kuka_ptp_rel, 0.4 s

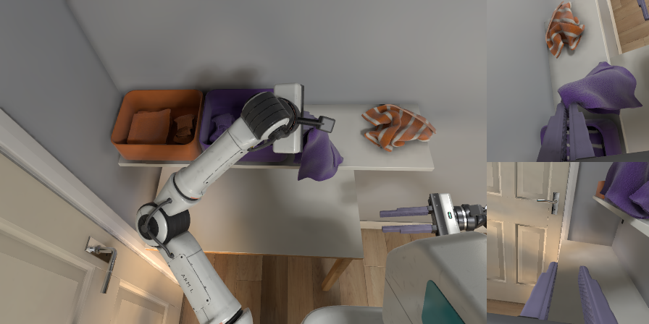R joints 51 67 -68 108 -29 49 -90, 405 -94 1030, 1 97 -24, 100 -1 0, 32. L joints 109 40 -62 94 -89 92 -39, 536 135 1310, 55 -34 -76, -81 1 -58, 5. Torso joints 403. Base. Camera 61 202 1923, 51 11 -86, 6 -99 -8

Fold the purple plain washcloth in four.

R: PTP_REL {A1 0.03, A2 -0.01, A3 -0.01, A4 0.03, A5 -0.04, A6 -0.04, A7 0.05}
L: PTP_REL {A1 2.79, A2 4.99, A3 4.62, A4 9.85, A5 0.06, A6 -1.17, A7 3.51}
L: GRIP(6.0)
